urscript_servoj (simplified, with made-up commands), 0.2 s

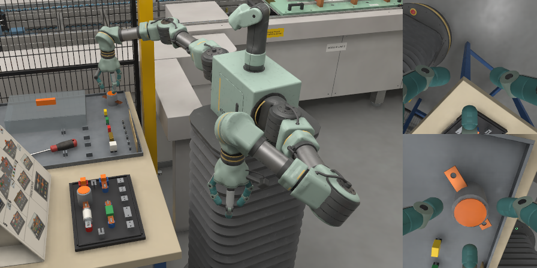R joints 80 90 -93 62 -111 93 -27, 292 -742 954, 0 0 -100, -87 49 0, 62, tips 0 -39 147, 34 20 147, -34 19 147. L joints 96 78 -63 131 -127 149 57, 300 369 1159, 0 0 -100, 50 87 0, 47, tips 0 32 146, 27 -16 146, -27 -16 147. Torso joints 428. Base. Camera 805 1203 2027, -37 -74 -56, -90 43 3
right: servoj([1.3893, 1.5787, -1.6282, 1.0819, -1.9423, 1.6237, -0.4767])
right: rq_move(144)
right: set_thumb([0.000, -0.039, 0.147])
right: set_index([0.034, 0.020, 0.147])
right: set_middle([-0.034, 0.019, 0.147])
left: servoj([1.6719, 1.3608, -1.1053, 2.2820, -2.2222, 2.5942, 1.0005])
left: rq_move(171)
left: set_thumb([0.000, 0.032, 0.146])
left: set_index([0.027, -0.016, 0.146])
left: set_middle([-0.027, -0.016, 0.147])
set_torso([0.428])
set_base([0.000, 0.000, 0.0000])

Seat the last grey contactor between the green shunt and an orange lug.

right: servoj([1.3410, 1.5675, -1.6668, 1.0795, -1.8601, 1.5249, -0.4385])
right: set_thumb([0.000, -0.038, 0.147])
right: set_index([0.033, 0.020, 0.147])
right: set_middle([-0.033, 0.019, 0.147])
left: set_index([0.028, -0.016, 0.147])
set_base([0.000, 0.000, -0.0003])
